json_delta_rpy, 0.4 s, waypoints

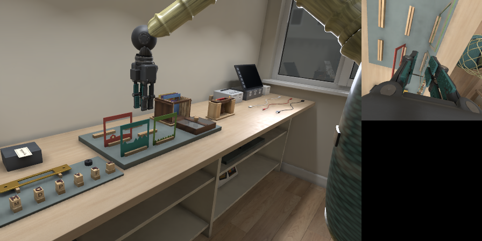R 794 -144 192, 0 -1 -100, -98 22 0, 30. Camera 265 543 424, 45 -84 -32, -87 -49 7

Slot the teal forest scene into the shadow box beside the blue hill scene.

{"arm": {"position": {"x": -13.5, "y": 52.3, "z": -12.3}, "rotation": {"roll": 0.0, "pitch": -0.1, "yaw": 0.1}}}
